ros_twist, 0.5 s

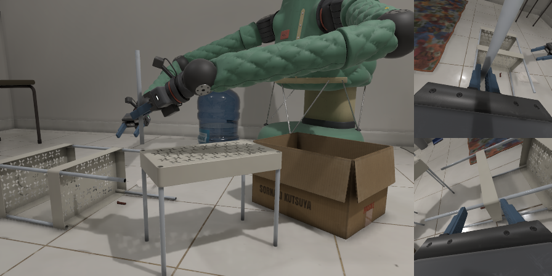R 905 -146 243, 61 60 -52, 66 -75 -10, 76. L 985 292 372, 57 -68 -46, -77 -64 -1, 11. Camera 1219 1093 461, -48 -86 -19, -87 49 -1

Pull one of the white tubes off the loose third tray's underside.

right_twist: {linear: {x: 0.025, y: -0.010, z: -0.196}, angular: {x: -0.12, y: -0.09, z: 0.02}}
right_gripper: {position: 0.076}
left_twist: {linear: {x: 0.000, y: 0.000, z: -0.001}, angular: {x: 0.00, y: 0.00, z: 0.00}}
left_gripper: {position: 0.000}
